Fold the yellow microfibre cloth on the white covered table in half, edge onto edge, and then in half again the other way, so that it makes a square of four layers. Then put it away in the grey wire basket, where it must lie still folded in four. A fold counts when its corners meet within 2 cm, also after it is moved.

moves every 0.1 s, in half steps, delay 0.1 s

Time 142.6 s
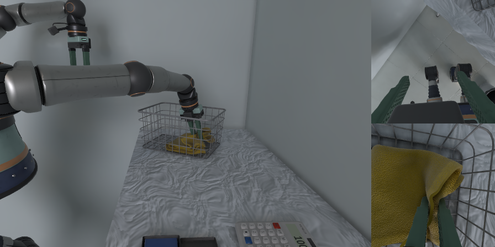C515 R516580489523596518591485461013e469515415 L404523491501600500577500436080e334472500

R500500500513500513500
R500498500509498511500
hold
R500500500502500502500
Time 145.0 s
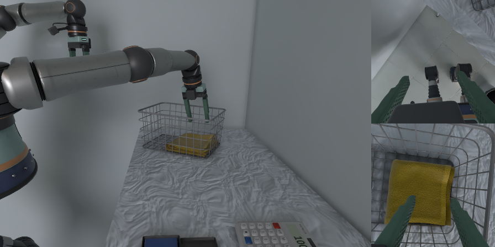C515 R513555489519596523592491462058e469503413 L404523491501600500577500436080e334472501

R475440507500500504500
R483458504
R494480501
R498494502500500500503
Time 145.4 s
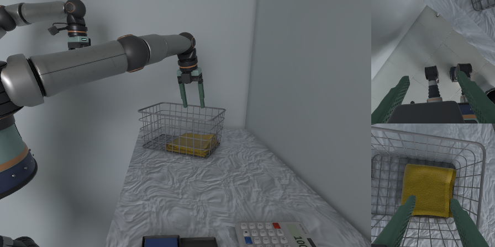C515 R510545490517596523592493462058e467499414 L404523491501600500577500436080e334472500

hold
hold
hold
hold
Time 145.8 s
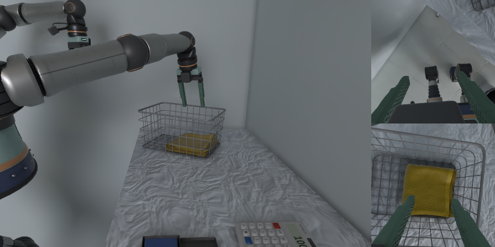C515 R509545490517596523592493462061e466499414 L404523491501600500577500436080e334472500

hold
hold
R502500498
hold
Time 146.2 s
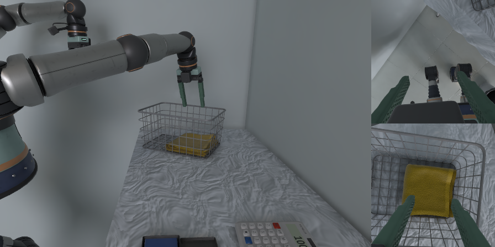C515 R510545490517596523592493462061e466499414 L404523491501600500577500436080e334472501

hold
hold
R491516505500500502497
R481536510498500502500
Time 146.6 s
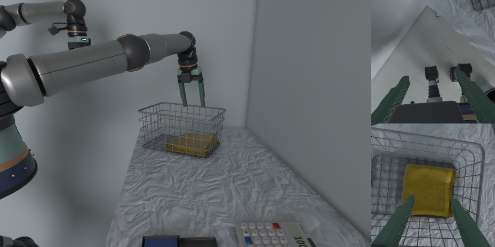C515 R509547491517596523592493462061e467499414 L404523491501600500577500436080e334472501

R470556517496500500500
R462570520494502499490
R457576523494502501500
R457578523496500502494
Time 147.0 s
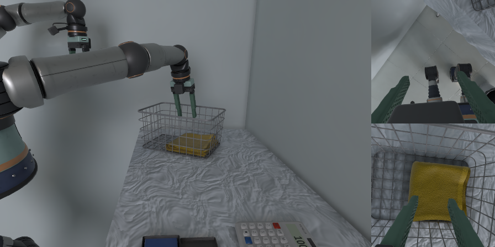C515 R501561495517597519592492461048e466505417 L404523491501600500577500436080e334472501

R459576524496500502500
R464570520496500502500
R472556515496500502500
R485542508
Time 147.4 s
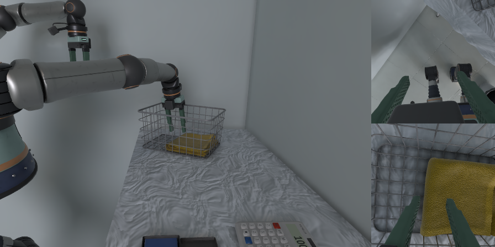C515 R493576499515598515592492461043e462512422 L404523491501600500577500436080e334472500

R494534503
R498530502
R500528500
R500524500500500500490
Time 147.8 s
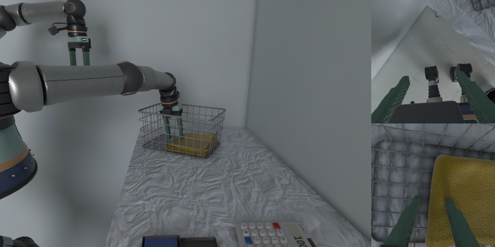C515 R493583500515598515592491461043e461516423 L404523491501600500577500436080e334472500

R504516498
R508506497500500500481
R506506497
R506506497500500500490
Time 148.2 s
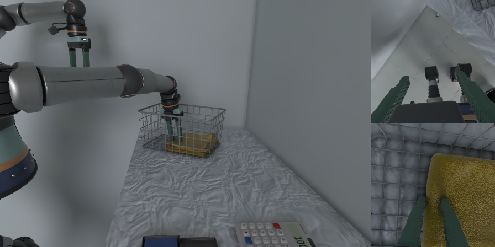C515 R494584499516598515592491461024e461517423 L404523491501600500577500436080e334472501

R509506495
R509508495500500502491
R509508495500500502492
R504510496500500502495
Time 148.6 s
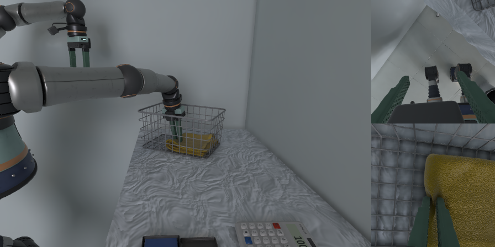C515 R496584498516597516592491461010e462517423 L404523491501600500577500436080e334472501

R504510496498500502495
R502510496498500500495
hold
hold
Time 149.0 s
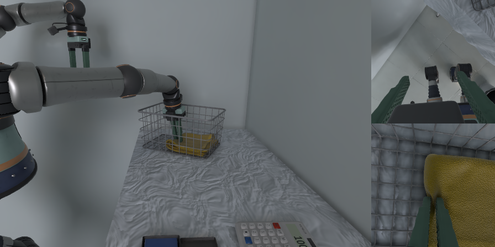C515 R496584498516597515592491461009e462517423 L404523491501600500577500436080e334472501

hold
hold
R498502500496500496500
R496498502493500489500
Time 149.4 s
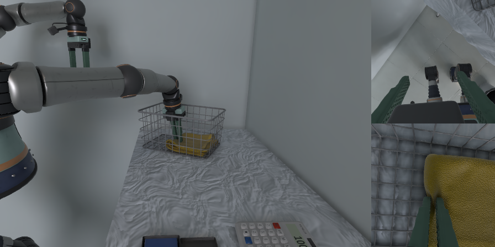C515 R496584498518597515592489461008e461517423 L404523491501600500577500436080e334472501

R489498505492500481500
R485498506491500477500 L500500500
R487500507490500479500
R491500505492500485500
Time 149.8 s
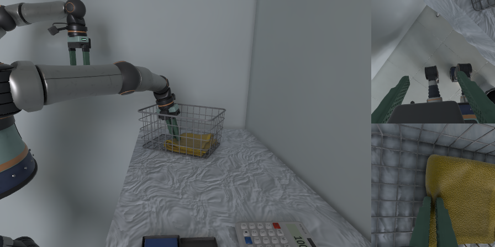C515 R494583499532594508589473462008e458515426 L404523491501600500577500436080e334472500

R496500504495500491500
R498500502
hold
hold
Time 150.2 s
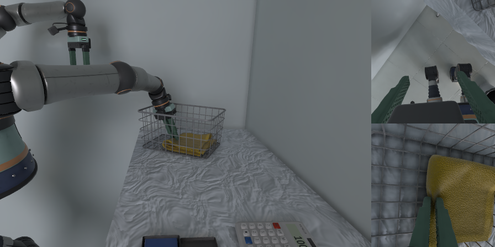C515 R493583500536593506588469463008e456515427 L404523491501600500577500436080e334472500

R500500500500500500523
hold
hold
hold
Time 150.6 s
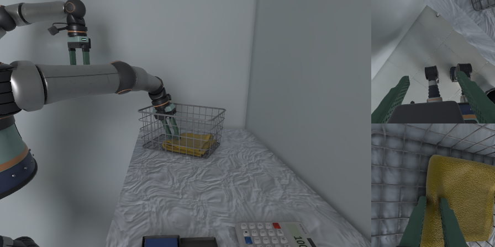C515 R493583500536593506588469463030e456515427 L404523491501600500577500436080e334472501

hold
hold
R496486500
R490470497500500500505e507472493
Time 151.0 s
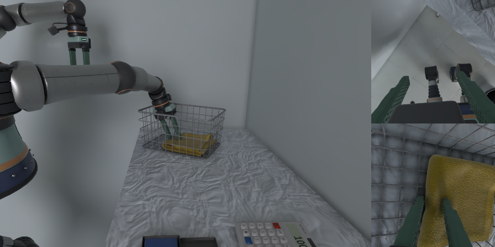C515 R492582500536593506588469463031e456514427 L404523491501600500577500436080e334472501

R486460496e505462492
R486456496500500502508e505466489
R497450494502500504500
R511444491503500506504
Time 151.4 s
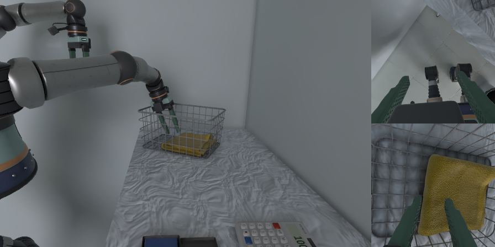C515 R490572499535593507588470463039e458507425 L404523491501600500577500436080e334472501

R521440488505500511500
R532436485507500513504
R534436486506500515500
R534440486507500513500
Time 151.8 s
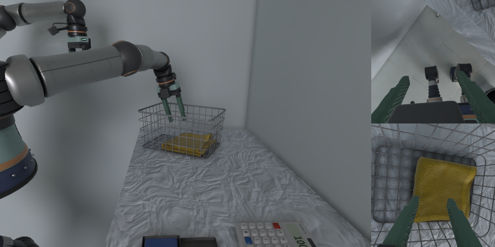C515 R496558496526596511590480462047e462502420 L404523491501600500577500436080e334472501

R525452489505500511500
R519466492503500506500
R508484499
R502496500
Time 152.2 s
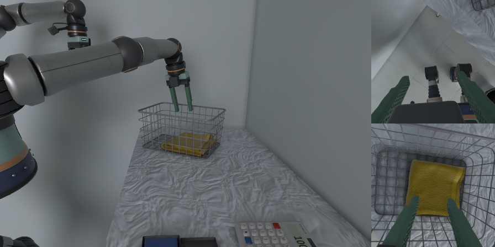C515 R501550494521597514591486462047e462500420 L404523491501600500577500436080e334472501

hold
hold
R498496496498494502500
R495490493496486502500
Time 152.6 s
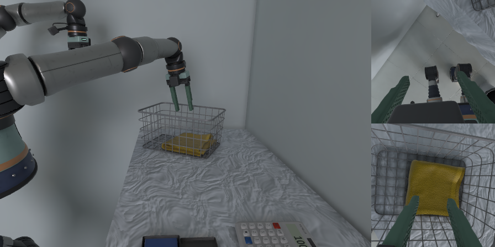C515 R500550494520597514592486463047e461500420 L404523491501600500577500436080e334472501

R489482489494476503500
R484476484492468503497
R482472478489458505500
R479472475487452505500
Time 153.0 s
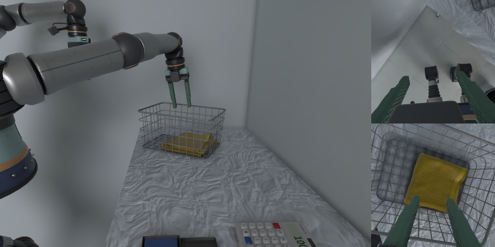C515 R497545491515598512598487487044e463497418 L404523491501600500577500436080e334472501

R479478473490452499500
R479484475495450493500
R479492473497450492500
R479496475497450490500
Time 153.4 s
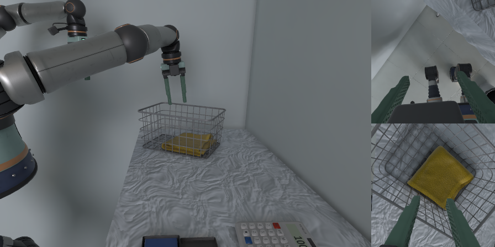C515 R493542485514598512595483525044e468493409 L404523491501600500577500436080e334472501

R479498475499448488500
R479498475499450488497
R479498473499450488500
R479498475499450490500e515488455
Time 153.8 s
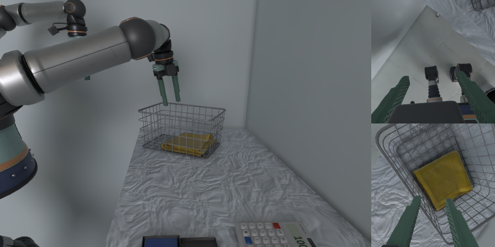C515 R488541479519597518576474559041e474491397 L404523491501600500577500436080e334472501

R479498475499450490500e513490457
R479498475499452490500e515498459
R480500480499458490500
R484500482499466492500
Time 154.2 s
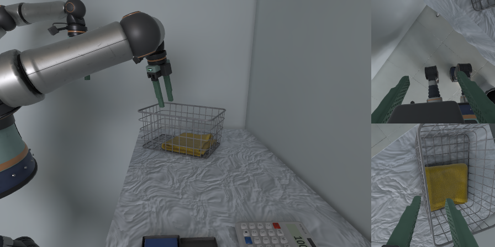C515 R484541474519595525548469582041e477490388 L404523491501600500577500436080e334472501

R489500487499476494500
R495498493498484496500
R496498498
R498500498500498500500
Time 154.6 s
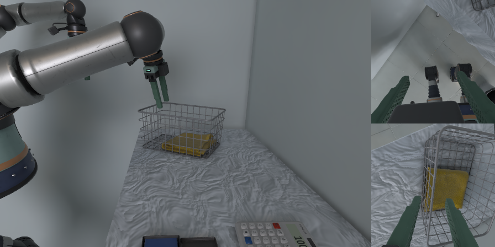C515 R482541472519594527536468588041e478490386 L404523491501600500577500436080e334472501

hold
hold
R508502505500508504500
R517504510499518506497
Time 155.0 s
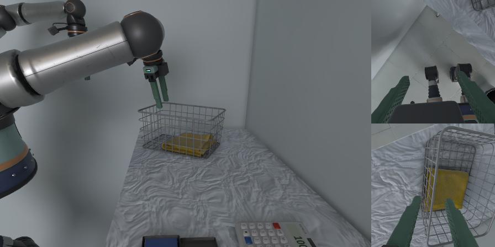C515 R483541473519595526538468587041e478490386 L404523491501600500577500436080e334472501

R528506517499528506500
R538508522499538508495
R547512525499546512500
R555512528499552512497
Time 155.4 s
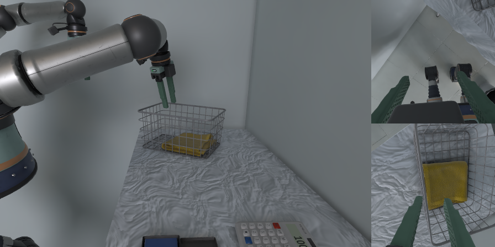C515 R491542477518596520562473573035e476492394 L404523491501600500577500436080e334472501

R555512528499554512500
R553514528501554512500
R550520522501556510500
R547526513501556508496
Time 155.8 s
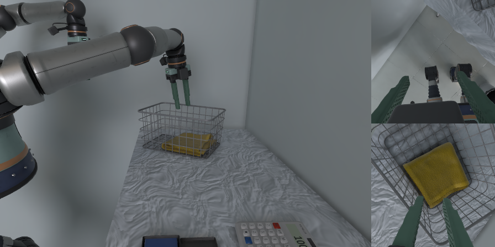C515 R502546483515598513589481542032e470496408 L404523491501600500577500436080e334472501

R542530505504556504500
R538536498504556498500
R535540492504556496500
R529544489504554496500
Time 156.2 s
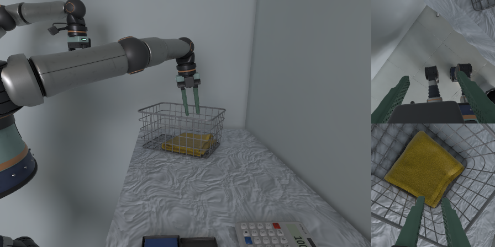C515 R510554483518598508598482500028e467502415 L404523491501600500577500436080e334472501

R523540491504546498500
R517538490502538498497
R515540492502526496500
R517548492502516496500
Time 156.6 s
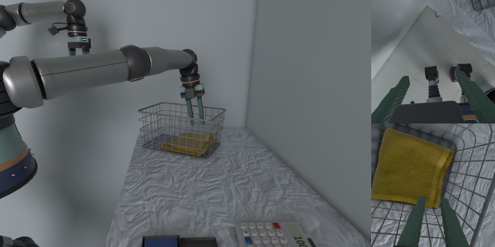C515 R514563481521598505594481472025e468506415 L404523491501600500577500436080e334472501

R515552492500512496500
R513554493500510496500
R511548495500508496500
R509540495500506498500
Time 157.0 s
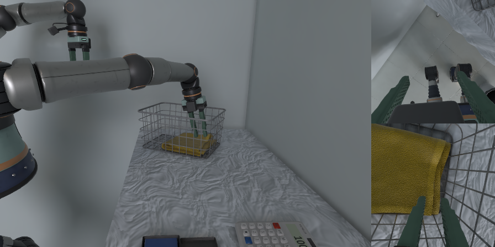C515 R518574479524597503591479464025e469511415 L404523491501600500577500436080e334472501

R504522498
R502506500500502500500
hold
R498500500
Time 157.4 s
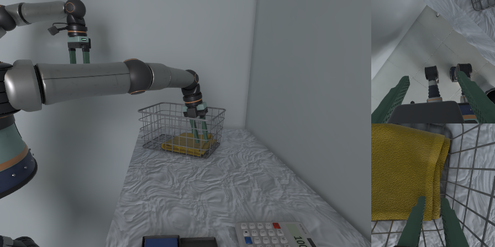C515 R518577479524597503590478462025e468513415 L404523491501600500577500436080e334472501

hold
hold
R500508500
R500516500
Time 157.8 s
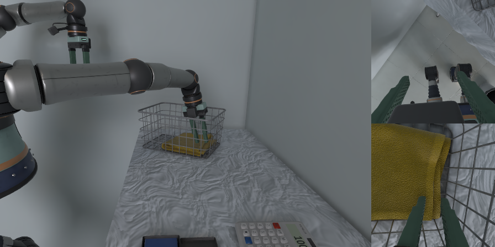C515 R518578479524597503590478462025e469513415 L404523491501600500577500436080e334472501

R500520500
R500518500
R500518500
R500518500
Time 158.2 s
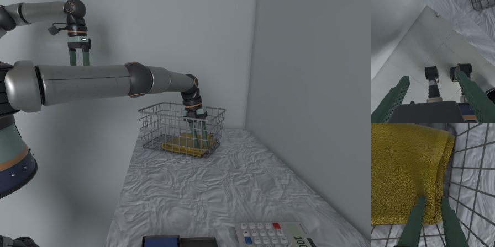C515 R518582479524597503590478462025e468516416 L404523491501600500577500436080e334472501

hold
hold
hold
R496504502500500500490
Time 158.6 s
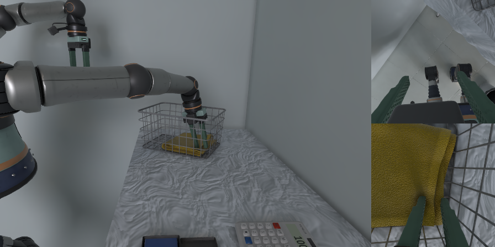C515 R518583479524597503590478462025e468516416 L404523491501600500577500436080e334472501

R494504503500500500490
R494504503500500500490
R494502501500500500493
R494502503
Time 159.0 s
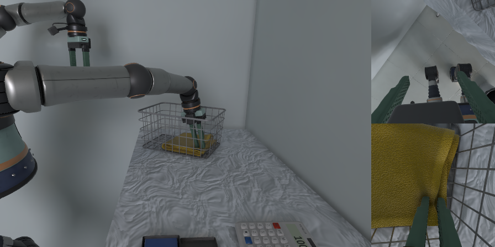C515 R516583479524597503590479462007e469516415 L404523491501600500577500436080e334472501

R496502502500500500495
hold
R498500500
hold
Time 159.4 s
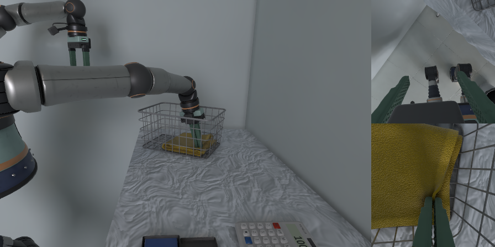C515 R516583480524597503590479462003e469515415 L404523491501600500577500436080e334472501

hold
R500502500
hold
R500500500
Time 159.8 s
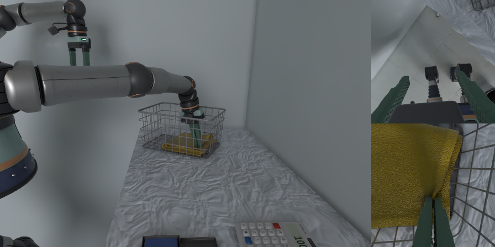C515 R516583480524597503590479462003e469515415 L404523491501600500577500436080e334472501

R500490500
R502480500498500500500
R504476498
R506478499
